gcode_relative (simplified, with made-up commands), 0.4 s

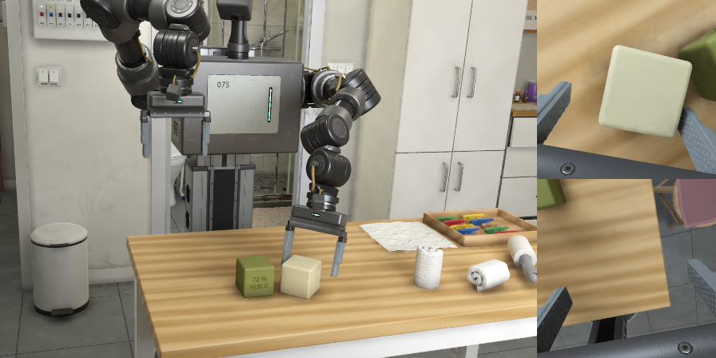R 571 -273 1107, 0 0 -100, 0 -100 0, 110. L 706 -9 885, 24 -23 -94, -69 -72 0, 100. Camera 1829 -498 1403, -91 31 -26, 31 95 5

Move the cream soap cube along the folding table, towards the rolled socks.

T2 G91 G1 X4.7 Y-4.0 Z-21.2 A-0.3 B-0.2 C0.0 S60.0
